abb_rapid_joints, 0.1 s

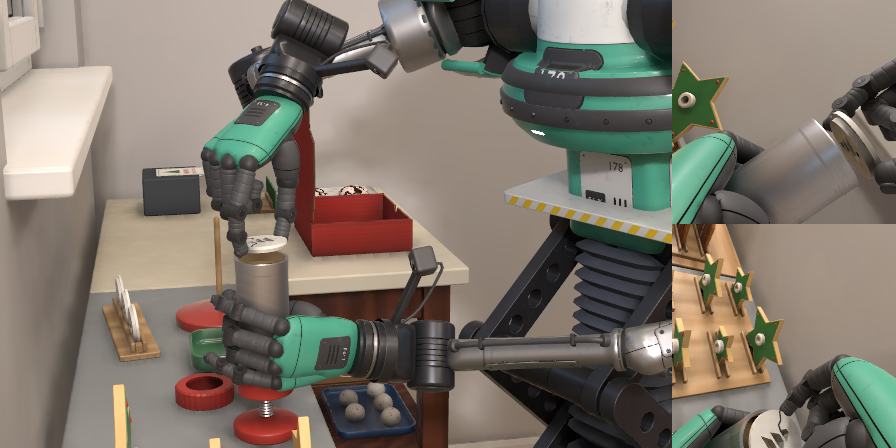R joints 68 39 -63 119 45 -82 48, 485 -38 205, 1 0 -100, 93 36 1, 31, tips 15 15 124, 16 78 125, 6 44 70, -10 41 63, -21 39 57. L joints 25 19 -63 88 85 44 31, 513 -70 128, 54 -82 19, -82 -56 -10, 5, tips 22 -26 126, 25 -56 122, 6 -37 103, -10 -35 100, -28 -75 110. Torso joints 240. Camera 967 813 453, -54 -81 -24, -83 56 -1
T_ROB_R: MoveAbsJ [68.1,38.6,-62.8,118.8,44.6,-82.5,48.5], vmax, fine, tool0;
T_ROB_R: g_MoveTo 30.5;
T_ROB_R: Set_thumb [15.1,15.2,124.3];
T_ROB_R: Set_index [15.6,77.9,125.1];
T_ROB_R: Set_middle [6.4,43.6,70.4];
T_ROB_R: Set_ring [-9.7,40.8,62.8];
T_ROB_R: Set_little [-21.2,39.4,56.9];
T_ROB_L: MoveAbsJ [24.6,19.2,-63.0,88.2,85.0,44.1,30.6], vmax, fine, tool0;
T_ROB_L: g_MoveTo 5.3;
T_ROB_L: Set_thumb [22.0,-26.2,125.7];
T_ROB_L: Set_index [24.6,-56.1,121.9];
T_ROB_L: Set_middle [5.9,-37.0,102.9];
T_ROB_L: Set_ring [-9.6,-35.2,100.1];
T_ROB_L: Set_little [-27.9,-75.2,109.6];
Set_torso [240.3];

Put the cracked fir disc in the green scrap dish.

T_ROB_R: MoveAbsJ [66.8,44.4,-60.3,123.0,47.2,-81.8,47.2], vmax, fine, tool0;
T_ROB_R: g_MoveTo 15.7;
T_ROB_R: Set_thumb [15.1,18.0,124.1];
T_ROB_R: Set_index [15.3,75.4,125.0];
T_ROB_R: Set_middle [6.4,43.6,70.6];
T_ROB_R: Set_ring [-9.9,40.1,63.5];
T_ROB_R: Set_little [-20.8,39.3,57.7];
T_ROB_L: MoveAbsJ [24.4,19.3,-62.9,88.6,85.4,43.8,30.0], vmax, fine, tool0;
T_ROB_L: g_MoveTo 0.0;
T_ROB_L: Set_thumb [21.5,-42.2,123.0];
T_ROB_L: Set_index [22.0,-46.8,118.6];
T_ROB_L: Set_middle [6.9,-31.5,94.3];
T_ROB_L: Set_ring [-8.7,-28.8,92.0];
T_ROB_L: Set_little [-27.8,-75.0,109.6];
